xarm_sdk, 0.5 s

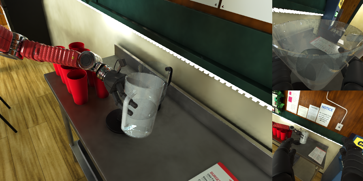R 456 -107 517, 13 99 -7, 92 -10 37, 126, tips 18 -74 147, 18 74 147, -18 74 147, -18 -74 147. L 387 546 197, 94 -4 -34, 4 -97 22, 119, tips 18 64 147, 18 -71 146, -18 -68 146, -18 62 147. Camera 630 83 638, -39 69 -60, 86 51 3
right.set_servo_cartesian([455.5, -107.1, 517.3, 100.8, -67.7, 162.4])
right.set_gripper_position(850)
right.move_thumb(18.4, -73.8, 146.7)
right.move_index(18.4, 73.6, 146.7)
right.move_middle(-18.4, 73.6, 146.7)
right.move_ring(-18.4, -73.6, 146.7)
left.set_servo_cartesian([387.3, 546.0, 196.6, 146.9, -66.2, 33.1])
left.set_gripper_position(804)
left.move_thumb(17.8, 64.2, 147.2)
left.move_index(18.4, -71.1, 145.6)
left.move_middle(-18.4, -68.1, 145.5)
left.move_ring(-18.4, 62.3, 147.2)

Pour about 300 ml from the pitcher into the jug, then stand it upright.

right.set_servo_cartesian([455.0, -107.9, 517.5, 100.7, -67.7, 162.5])
left.set_servo_cartesian([429.9, 503.7, 134.3, 173.3, -70.5, -1.3])
left.set_gripper_position(703)
left.move_thumb(18.3, 27.8, 147.2)
left.move_index(18.4, -16.0, 149.2)
left.move_middle(-18.4, -6.7, 139.8)
left.move_ring(-18.4, 5.4, 139.7)
